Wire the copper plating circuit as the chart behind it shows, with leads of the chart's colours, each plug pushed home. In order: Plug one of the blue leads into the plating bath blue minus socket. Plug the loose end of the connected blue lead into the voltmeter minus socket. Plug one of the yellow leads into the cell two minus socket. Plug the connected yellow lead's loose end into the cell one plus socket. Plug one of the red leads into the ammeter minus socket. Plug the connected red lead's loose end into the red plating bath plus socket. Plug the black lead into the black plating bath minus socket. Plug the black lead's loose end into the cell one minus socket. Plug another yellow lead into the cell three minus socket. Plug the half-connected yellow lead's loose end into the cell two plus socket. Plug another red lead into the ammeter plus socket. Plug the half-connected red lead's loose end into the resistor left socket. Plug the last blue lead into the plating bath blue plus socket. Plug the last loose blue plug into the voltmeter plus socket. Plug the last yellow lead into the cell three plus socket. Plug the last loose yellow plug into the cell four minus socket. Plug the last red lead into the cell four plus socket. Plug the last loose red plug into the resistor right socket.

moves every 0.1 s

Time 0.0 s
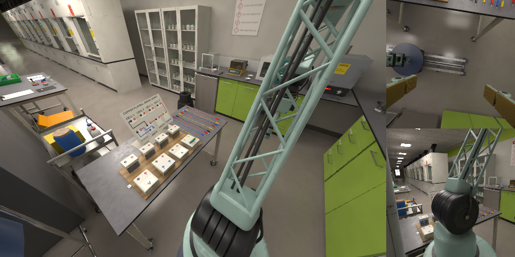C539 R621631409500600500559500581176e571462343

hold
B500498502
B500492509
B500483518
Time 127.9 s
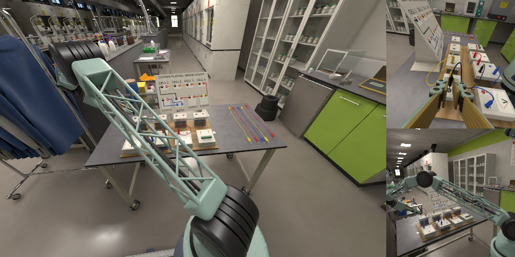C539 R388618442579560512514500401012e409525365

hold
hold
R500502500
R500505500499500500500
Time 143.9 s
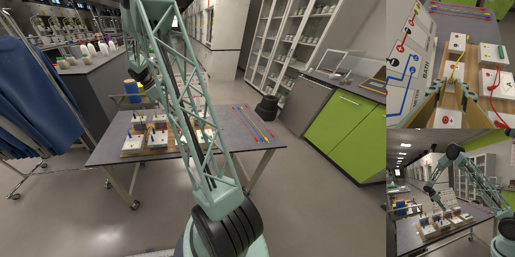C539 R463625452550586509515501401026e468477367

R499498500
R497496500
R495492499500499501500
R494488499500498501500
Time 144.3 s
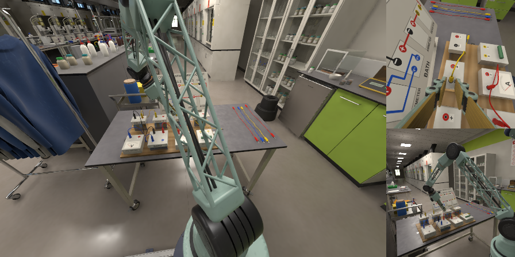C539 R462623452549586509516502401026e468476366

R492482498499494502500
R490477499499490503500
R492471499499485505500
R494470499498481506500
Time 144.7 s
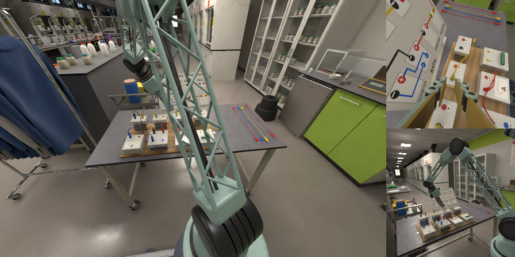C539 R458612451543589516532501405026e472470358

R499472499497476507500
R503475499496473508500
R512481498495473509500
R518486498494474508500
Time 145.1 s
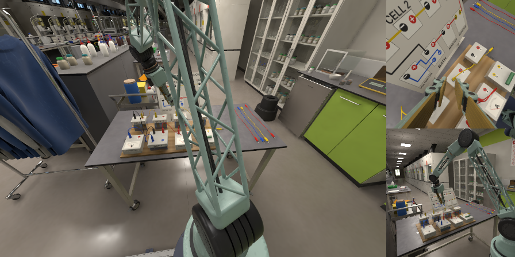C539 R461603451525594523566501425026e484459346

R522492499494475507500
R524496499493477505500
R526499498493478504500
R526499498493478504500
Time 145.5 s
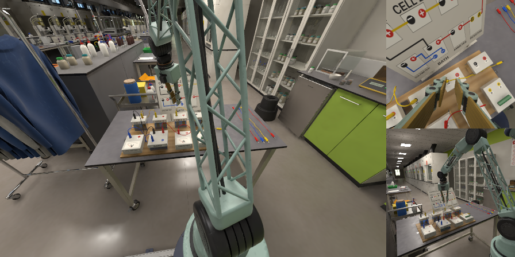C539 R471601450510597520588501452026e497455341

R527499498493478503500
R528500498493477503500
R528500498492477502500
R530499498492476501500
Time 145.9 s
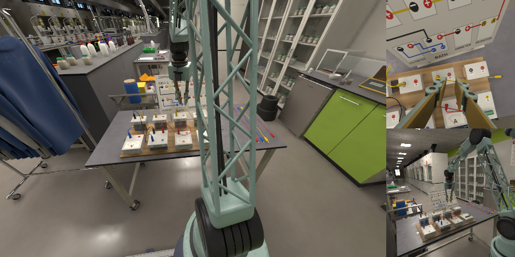C539 R482601450501599513598502480026e505454342

R531500498491473500500
R535499497490472499500
R536501498490471498500
R535501497490471497500
